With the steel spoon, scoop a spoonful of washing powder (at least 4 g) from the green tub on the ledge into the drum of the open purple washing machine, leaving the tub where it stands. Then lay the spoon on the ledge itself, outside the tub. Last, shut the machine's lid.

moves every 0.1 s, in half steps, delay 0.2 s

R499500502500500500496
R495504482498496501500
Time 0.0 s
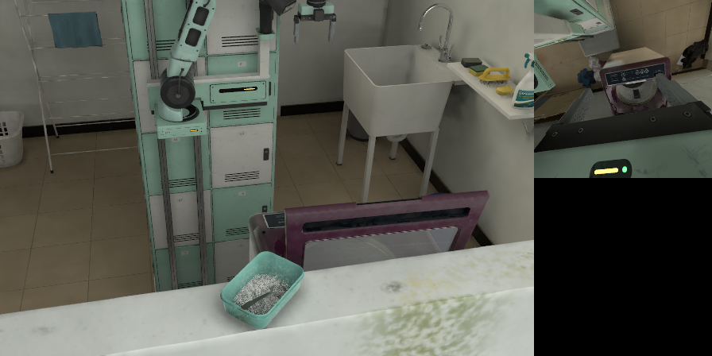C534 R543676718500600500598500522110e459621703

R485512452494488505490
R477520422491478508500
R472524404488474511485
R471526393488472511500
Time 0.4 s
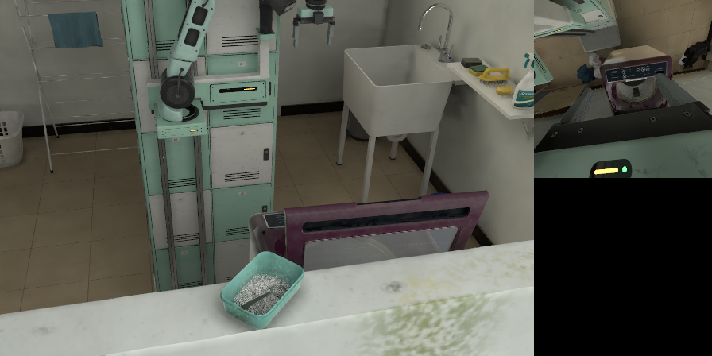C534 R540678709497600497595504530100e457620701

R468528388488470511494
R468528388486470512500
R470528391486470512494
R470528389486470511500
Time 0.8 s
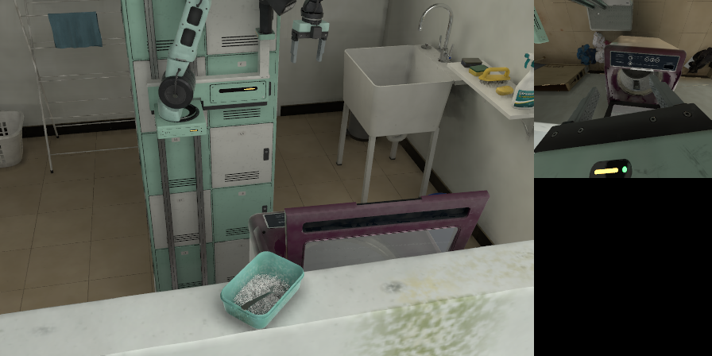C534 R534684686491599487586515548087e455619697

R470526389486470511494
R470526389486470512500
R471528387486470512494
R470528389486472511500
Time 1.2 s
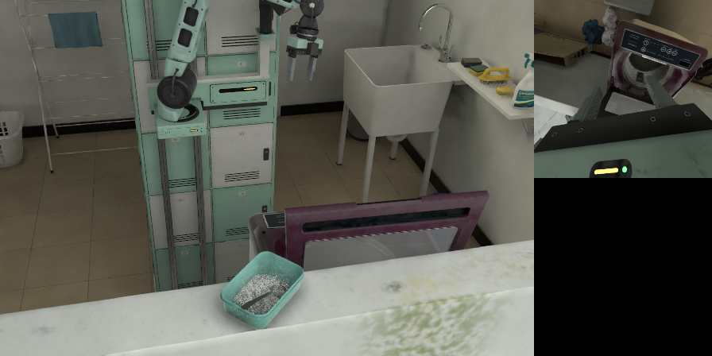C534 R528690663487596475572526564075e453619693

R470526389486472511494
R470526389486470511500
R472526390486470512494
R471526387486470512500
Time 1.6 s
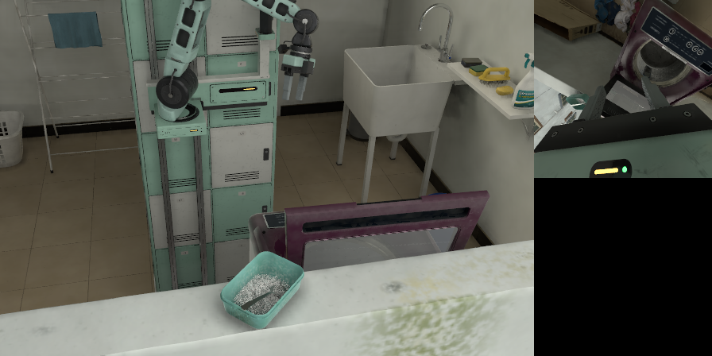C534 R522696640485592464555538574063e453619689

R472526390488470511493
R472526390486470511500
R472526390486470511494e516508480
R476526393486470511500
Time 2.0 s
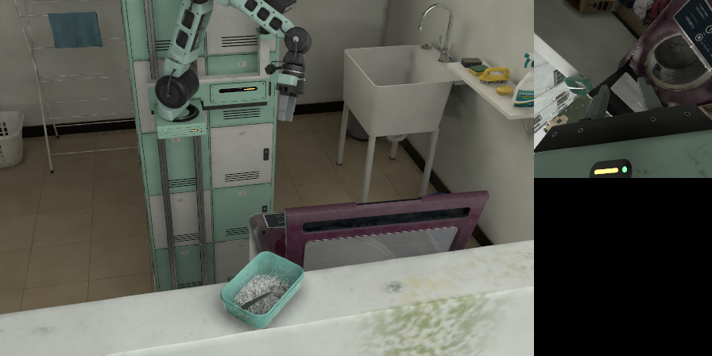C534 R516702616487587453534549580050e455620684

R474526390486470511494
R474526390486470511500
R475526388486470511494
R475526388486470511500
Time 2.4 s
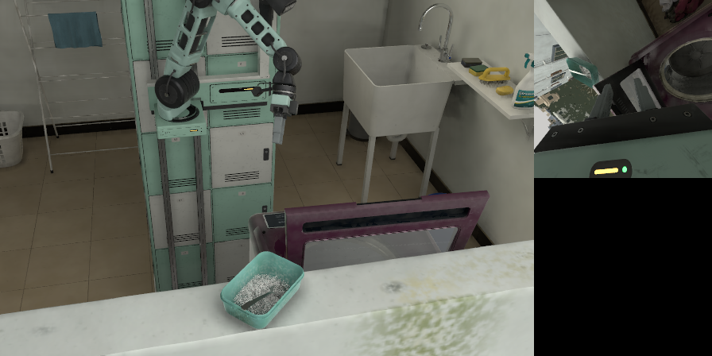C534 R510707593491582443512558581038e459622678

R475524388486470511494
R476524391486470511500
R477526393486470511495
R476526391485470510500
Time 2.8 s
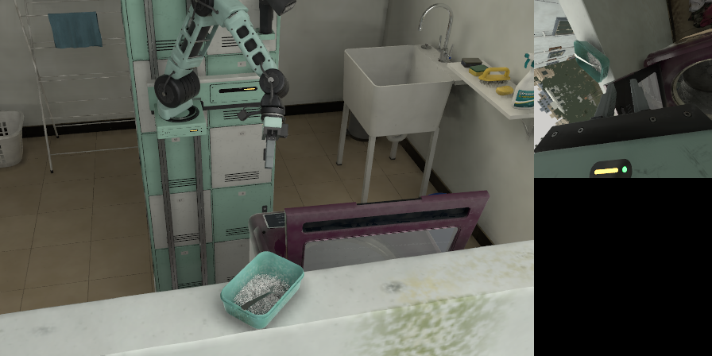C534 R505713570497576435490564576026e463627668

R476526391485470510500
R476524391487470509500
R476524391487470509500
R476524391486470511500
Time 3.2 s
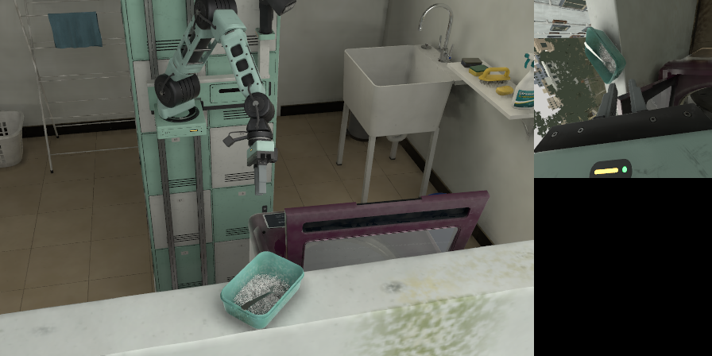C534 R500718550505570429472569567021e465631659

R478526391486468511500
R478524391486468511500
R477524393486470511500
R480526392486470511500
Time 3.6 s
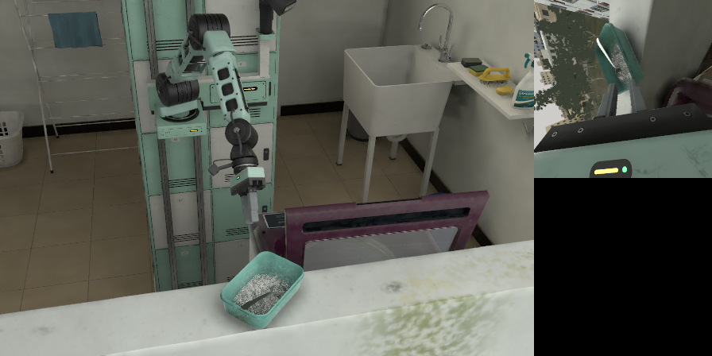C534 R494725524517564425451571550021e459643637

R479526394487470509500
R479520402488472507500
R481514415488476507500
R486506442491484503500
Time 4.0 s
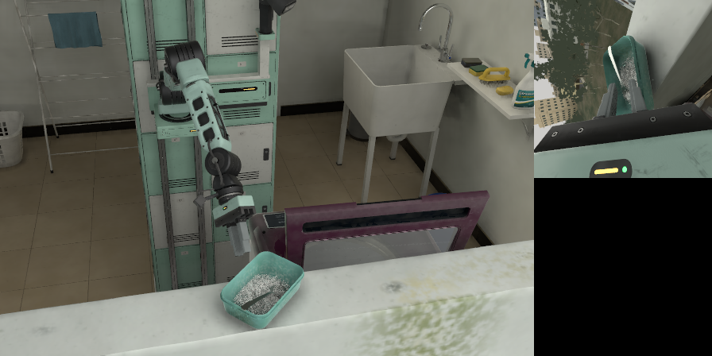C534 R490731503527560425436570533021e441660617

R493500473
hold
hold
hold
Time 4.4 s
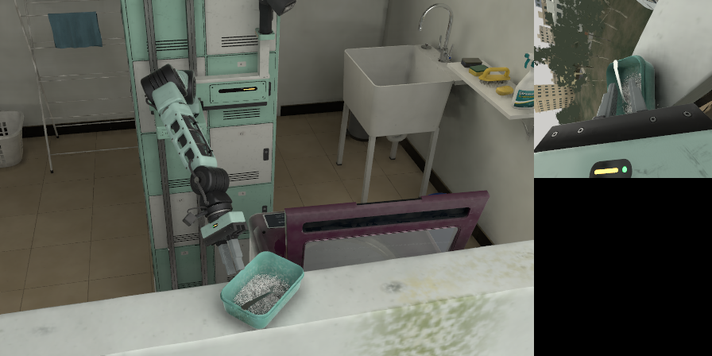C534 R488732495532558425433570525021e432669611

R501498502
hold
R505502497498498499500
R510506486496494499500
R518514476492490498500
R520516468491486495500
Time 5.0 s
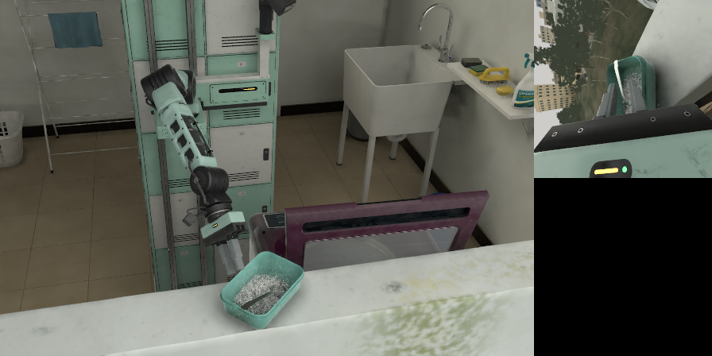C534 R488732494533557424433570524021e432672609

R522516467491486495500
R516516467492490498500
R519514472492492498500
R515514477
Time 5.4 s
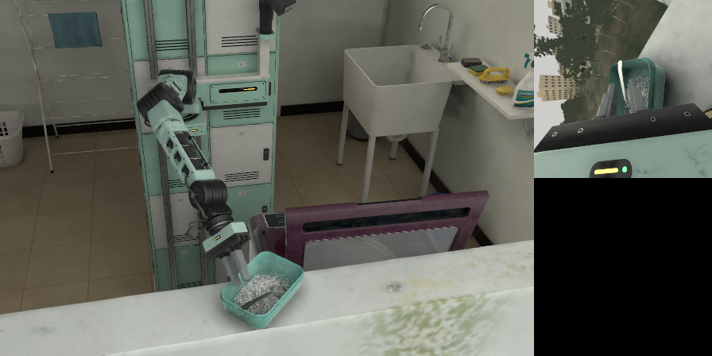C534 R492736487541552425433573514021e430687604

R512512481
R513508485
R509506490
hold
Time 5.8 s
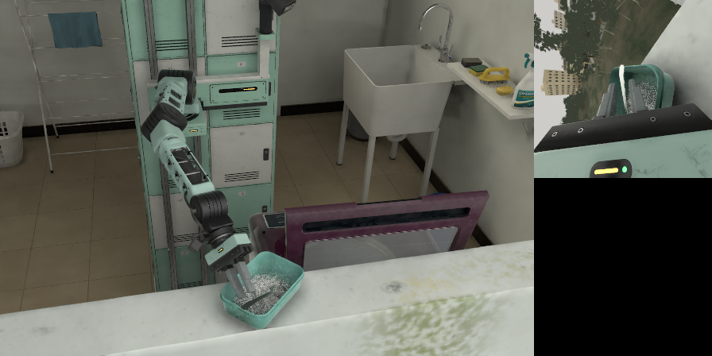C534 R495739482543550425433574511021e434698602

hold
hold
hold
hold
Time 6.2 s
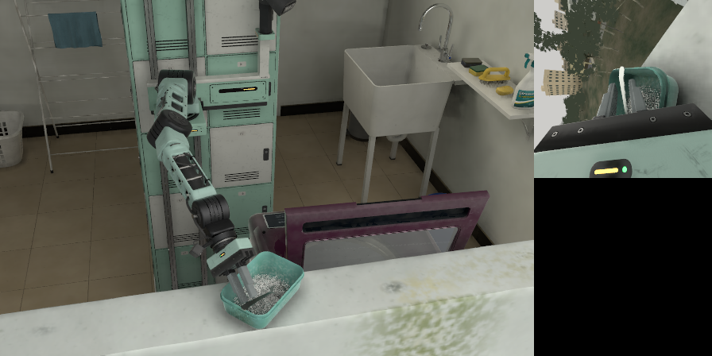C534 R496740481543550425433574511021e435700602

R501496504
R502496507
hold
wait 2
R504498499
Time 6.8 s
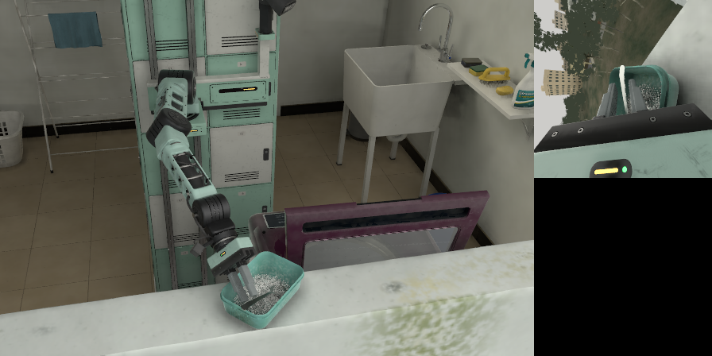C534 R496740481543550425433574511021e435699602

R506500495
R509504492
R507504492
R508504494
R506502495
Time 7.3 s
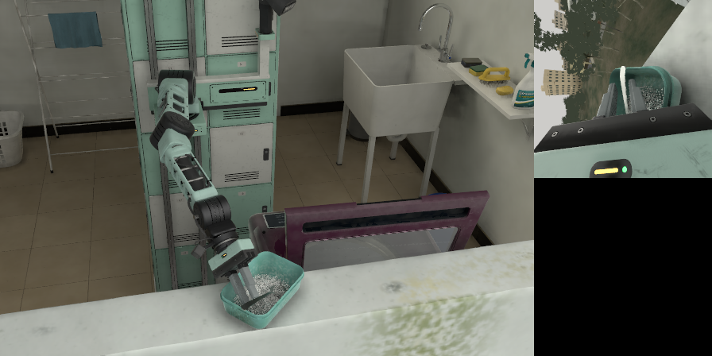C534 R497741479543550425433574511021e439704602

R503502497
hold
hold
R501498504500500500497
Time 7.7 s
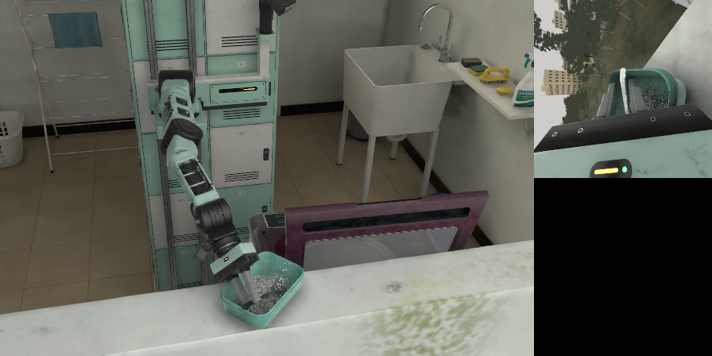C534 R498742478543550425433574511021e444708603

R501498504500500500496
hold
hold
R501498502500500500497
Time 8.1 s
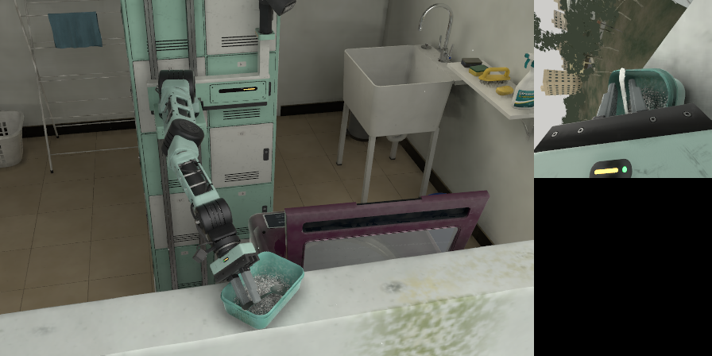C534 R498742478543550425433574511018e444708603

hold
R501498502500500500497
hold
R501496502498500499497
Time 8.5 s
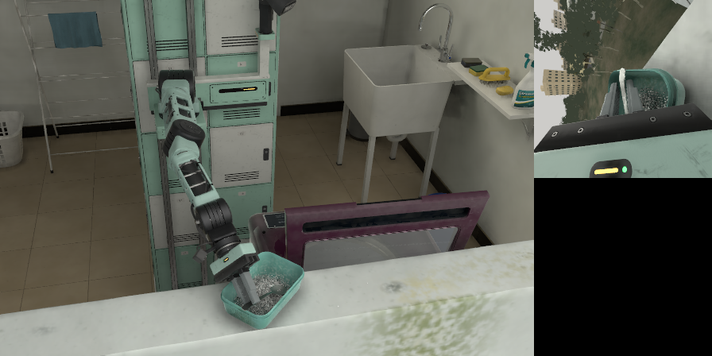C534 R498742478543550425433573511011e445708603

hold
R499498504500500500497
hold
hold
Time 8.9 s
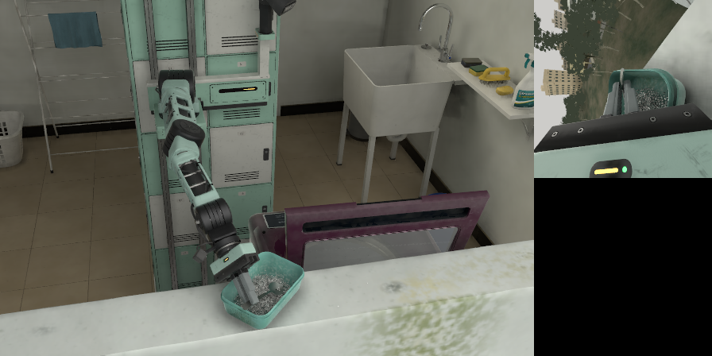C534 R498741478543550425433574511002e444708603

hold
hold
hold
R501500502498500501500
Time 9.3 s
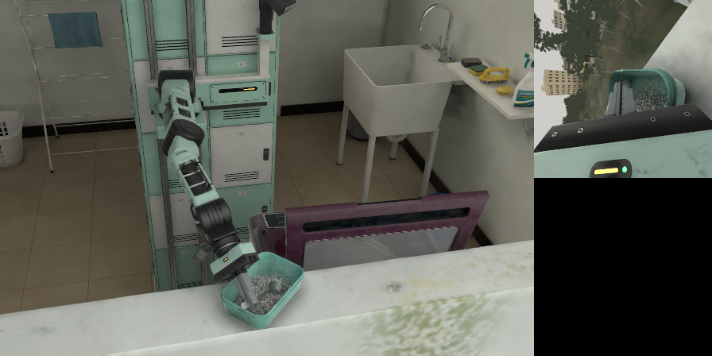C534 R498742478543550425434574511001e444708603

hold
hold
hold
hold
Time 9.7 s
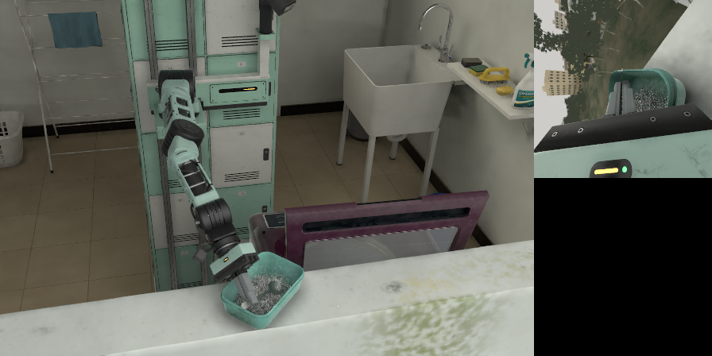C534 R498742478543550425434574511001e444708603

hold
hold
hold
hold
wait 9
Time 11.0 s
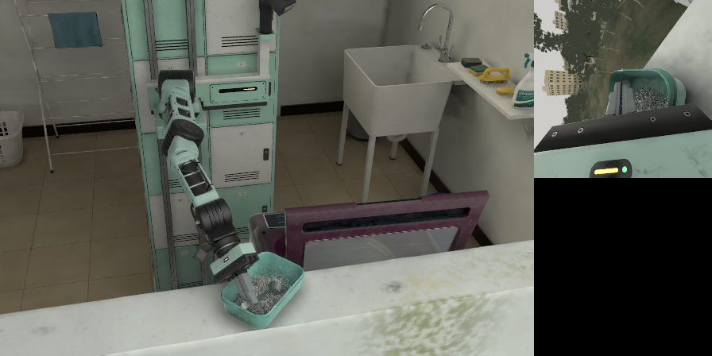C534 R498742478543550425434574511001e444708603

hold
hold
hold
hold
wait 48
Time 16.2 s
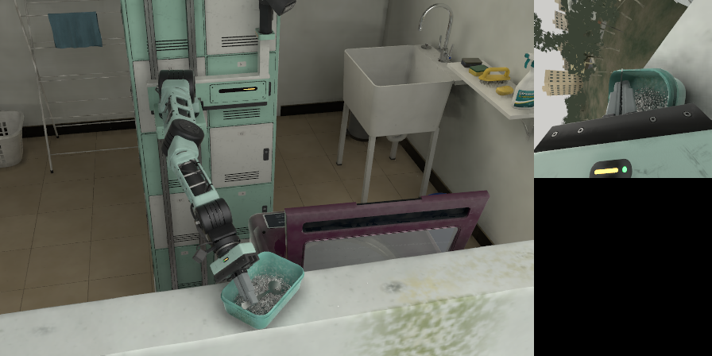C534 R498742478543550425434574511001e444708603

hold
hold
hold
hold
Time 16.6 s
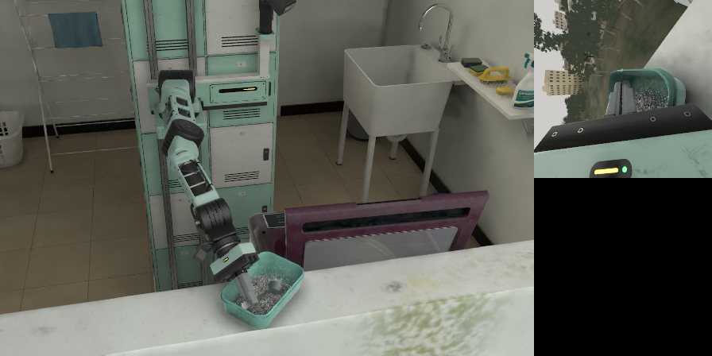C534 R498742478543550425434574511001e444708603

hold
hold
hold
hold
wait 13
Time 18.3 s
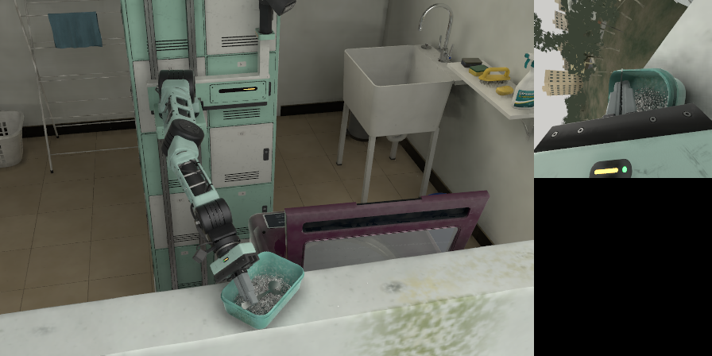C534 R498742478543550425434574511001e444708603

hold
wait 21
R498486506499500502497
R495474509498500501500
R489462509492502500500
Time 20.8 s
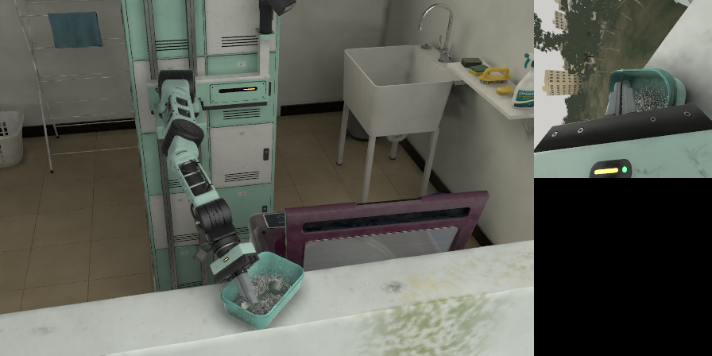C534 R498741478543550425434574511001e443707603

R484460506488502497504
R479464500481502494490
R476470495476504491500
R480480496476504489500
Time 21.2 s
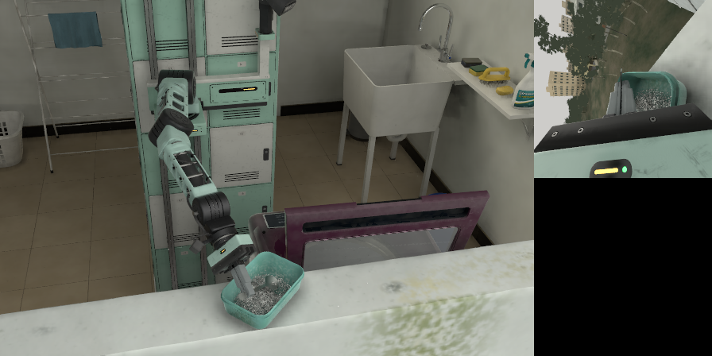C534 R495734479543543420435576506001e434697602

R482482497480502490500
R482482497481502492500
R479480494481504494500
R479478494479504492500
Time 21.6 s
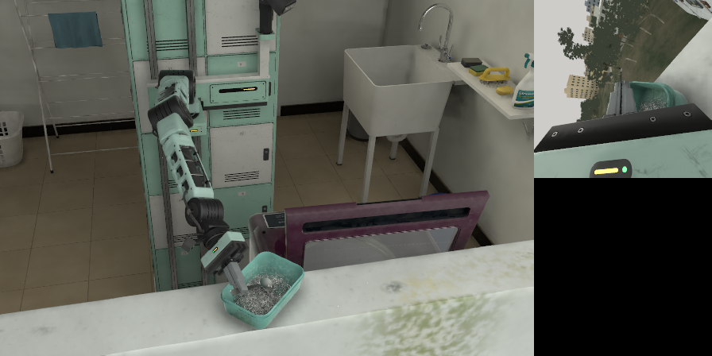C534 R491731477544527414441581495001e438688604

R471474491472506490500
R467472490468506488500
R471474491470506489500
R476480495478504491500
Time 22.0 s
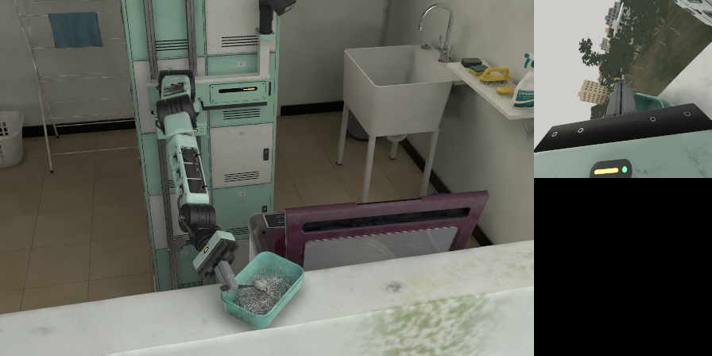C534 R485726475542508410446582482001e441688605

R488488499
hold
R501498502498502499500
hold
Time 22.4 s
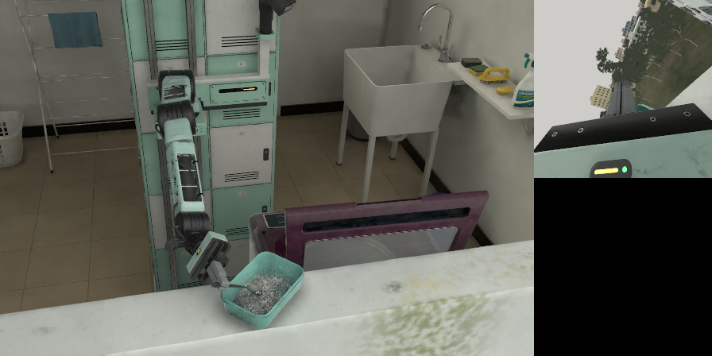C534 R482724474541497409449582475001e441691604

hold
hold
hold
hold
